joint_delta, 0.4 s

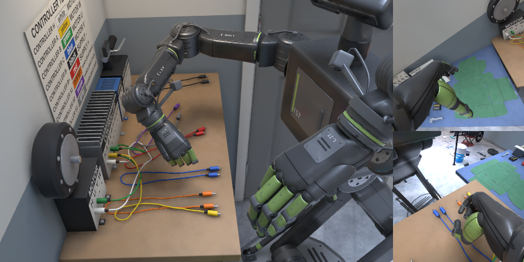R joints 91 37 -97 91 -51 81 131, 378 -109 944, -37 -20 -91, -29 95 -9, 7, tips 17 31 106, 18 63 108, 6 43 74, -10 40 66, -21 39 59. L joints 23 119 18 118 116 -79 34, 330 334 1232, 0 0 -100, -100 0 0, 96, tips 15 12 123, 21 -106 124, 4 -106 125, -13 -107 122, -28 -104 102. Torso joints 402. Base. Camera 540 620 1634, -19 -76 -63, -96 26 -2

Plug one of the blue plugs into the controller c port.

R459669477694452276663500t500500500i500500500m500500500r500500499l501500499 L498500500499499501499500t500500500m500500500 B500500500
